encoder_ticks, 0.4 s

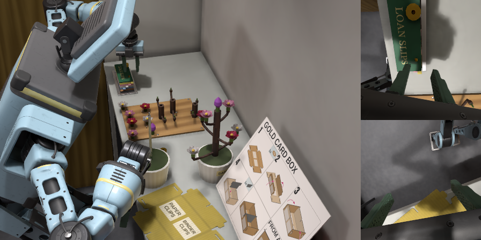R joints 92 74 -57 144 99 -103 70, 289 -296 79, -20 0 -98, 0 100 0, 110. L joints 102 109 -69 133 96 -87 -69, 297 475 98, 0 0 -100, 100 -7 0, 40. Torso joints 328. Base. Camera 390 -1347 1183, 5 80 -60, 100 -6 0
3098,2889,1402,3683,3180,875,2839,110,3208,3288,1267,3557,3138,1059,1258,40,328,0,0,2048

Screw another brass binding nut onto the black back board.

3098,2889,1402,3682,3180,875,2839,110,3184,3100,1340,3635,3124,994,1588,40,328,0,0,2048
